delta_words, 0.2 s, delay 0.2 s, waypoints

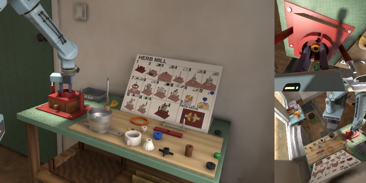R -299 345 1004, -1 100 9, 100 1 7, 28. Base. Camera 429, 2 30 95, 100 -7 0

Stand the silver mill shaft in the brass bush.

R right 2 up 11 away 1 tipnear 1 B500500500
